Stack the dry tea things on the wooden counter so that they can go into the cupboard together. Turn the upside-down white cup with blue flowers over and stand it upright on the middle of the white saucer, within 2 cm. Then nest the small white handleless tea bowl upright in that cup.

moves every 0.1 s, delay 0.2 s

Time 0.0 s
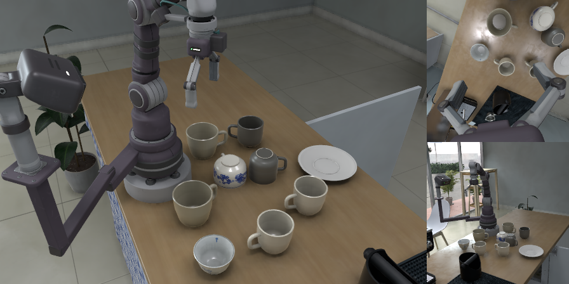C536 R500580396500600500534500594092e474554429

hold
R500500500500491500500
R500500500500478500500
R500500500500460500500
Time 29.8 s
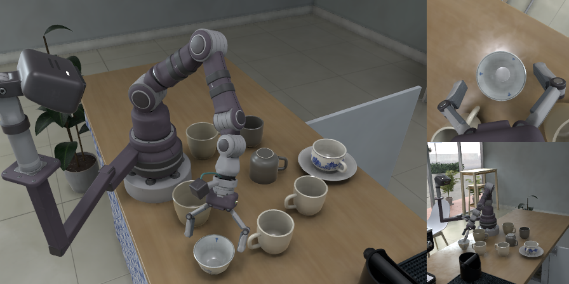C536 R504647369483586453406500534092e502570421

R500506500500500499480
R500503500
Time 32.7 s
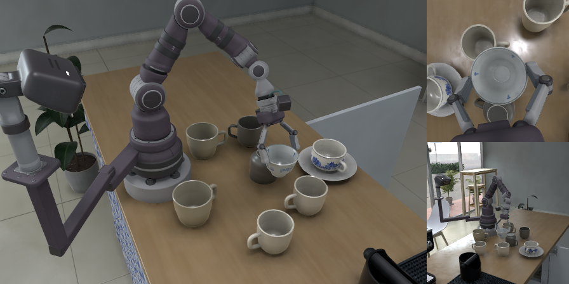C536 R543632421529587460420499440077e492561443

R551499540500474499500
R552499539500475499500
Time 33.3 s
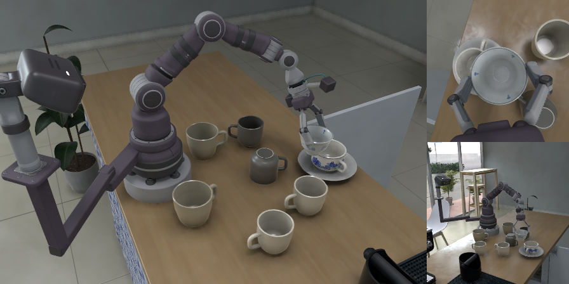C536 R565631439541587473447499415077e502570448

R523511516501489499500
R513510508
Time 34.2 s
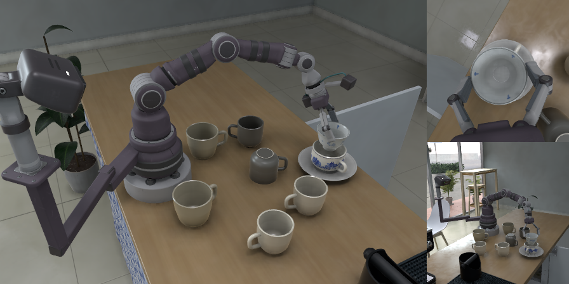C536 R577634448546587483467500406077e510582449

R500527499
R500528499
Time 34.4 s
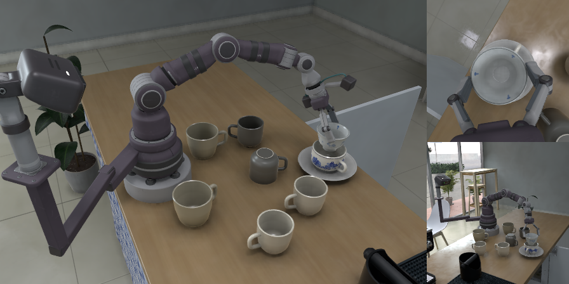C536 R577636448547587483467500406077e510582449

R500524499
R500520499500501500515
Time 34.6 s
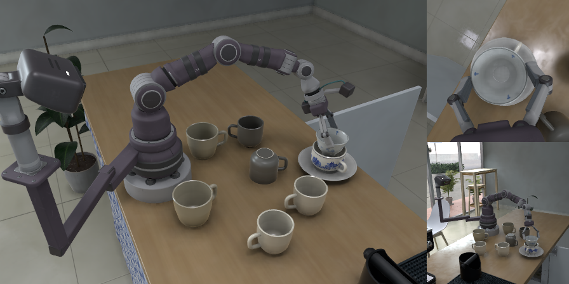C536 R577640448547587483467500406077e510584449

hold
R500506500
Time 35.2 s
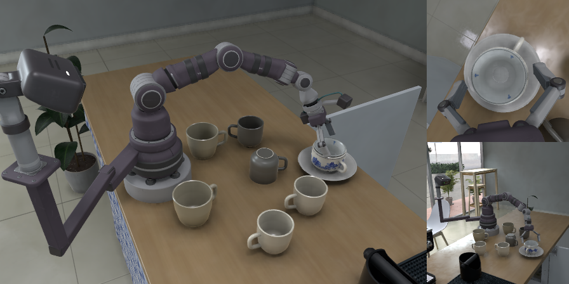C536 R577646447546587483466500406092e512587450

hold
R498488501
R496475502
R493460503
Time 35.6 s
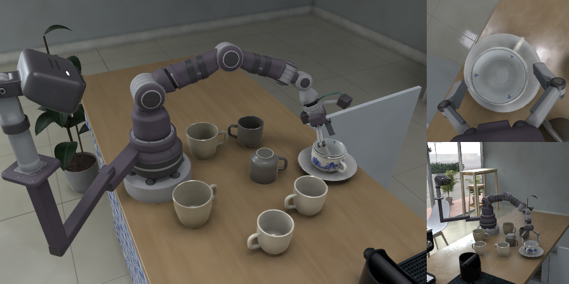C536 R577646447546587483466500406092e512587450

R490452503
R489451504
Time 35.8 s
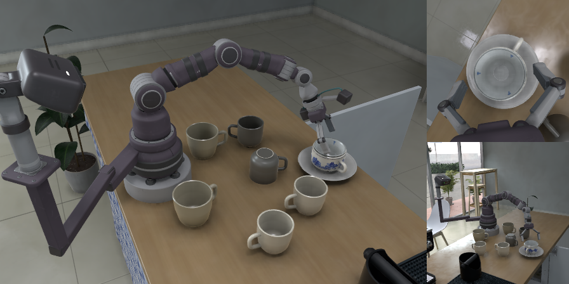C536 R577642448547587483466500406092e511585450

R489454504
R490462503
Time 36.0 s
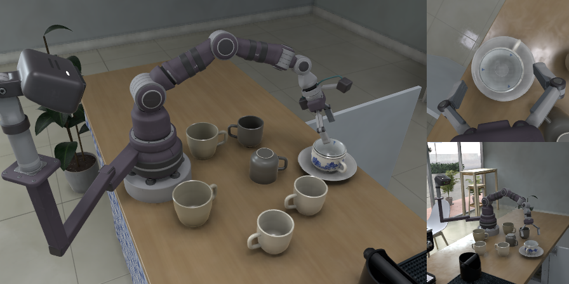C536 R575634448547587483466500406092e509581450

R492469503
R495480502
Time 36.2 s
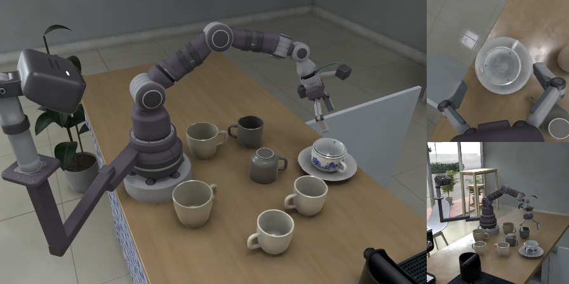C536 R574627449547587483466500406092e506576450

hold
R499496500
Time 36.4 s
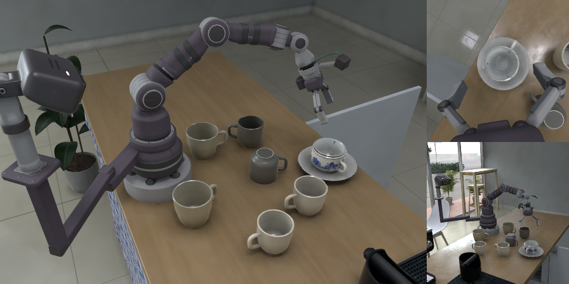C536 R572623449547587483466500406092e504573450

hold
hold
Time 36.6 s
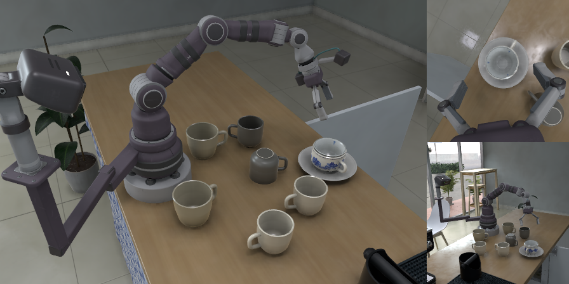C536 R572621450546587483466500406092e503572450

hold
hold
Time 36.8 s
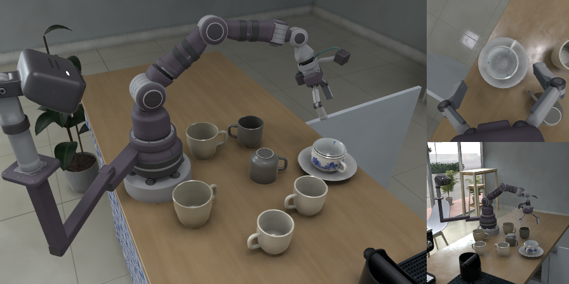C536 R572620450546587483466500406092e503572450

hold
hold
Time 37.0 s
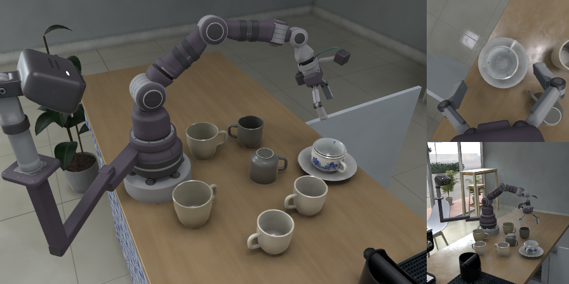C536 R572620450546587483466500406092e503572450

hold
hold
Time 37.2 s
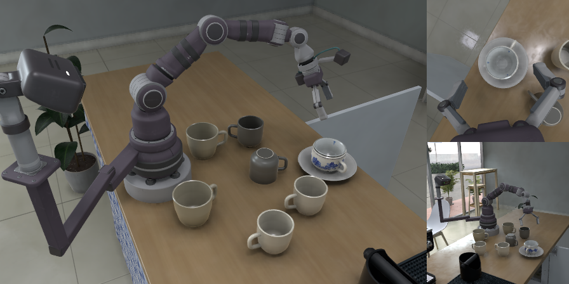C536 R572620450546587483466500406092e503572450

hold
hold
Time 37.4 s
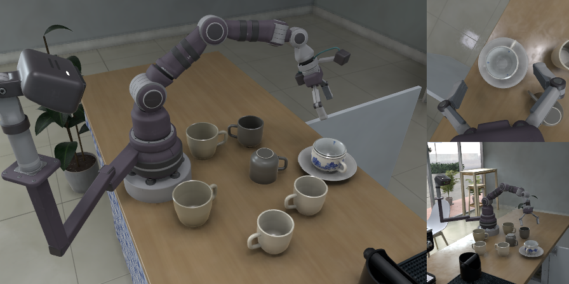C536 R572620450546587483466500406092e503572450

done
